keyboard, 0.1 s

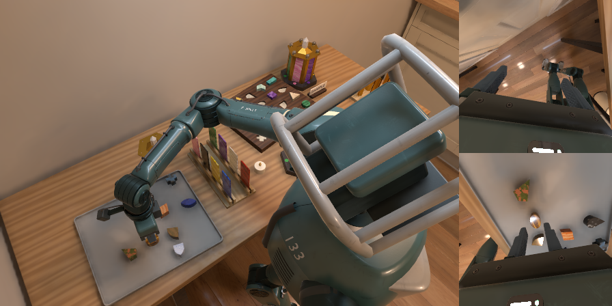R -215 853 404, 0 100 1, -44 -1 90, 34. L -110 689 -56, 0 100 0, 10 0 100, 110. Base. Camera 922, 0 78 62, 100 0 0

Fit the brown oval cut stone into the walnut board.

R> f6 s1
